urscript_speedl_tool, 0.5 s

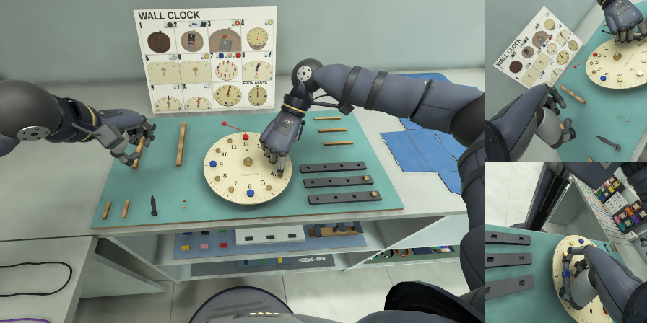R 99 474 348, 0 100 0, -56 0 -83, 2, tips 16 34 105, 26 57 106, 6 45 63, -10 43 56, -22 42 51. L -219 377 305, 0 100 0, -36 0 -93, 11, tips 17 -29 107, 18 -65 108, 7 -44 74, -10 -41 66, -21 -39 60. Camera 516, 0 80 60, 100 0 0

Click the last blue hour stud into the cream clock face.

speedl(in_tool([0.000, -0.001, -0.029, 0.00, 0.00, 0.00]), a=5) # right
rq_move(229) # right
set_thumb([-0.001, -0.033, 0.016]) # right
set_index([0.003, 0.034, 0.013]) # right
set_middle([0.000, 0.000, 0.000]) # right
set_ring([0.000, 0.000, 0.000]) # right
set_little([-0.003, 0.001, 0.000]) # right
speedl(in_tool([0.000, 0.000, 0.000, 0.00, 0.00, 0.00]), a=5) # left
rq_move(226) # left
set_thumb([0.000, 0.000, 0.000]) # left
set_index([0.000, 0.000, 0.000]) # left
set_middle([0.000, 0.000, 0.000]) # left
set_ring([0.000, 0.000, 0.000]) # left
set_little([0.000, 0.000, 0.000]) # left
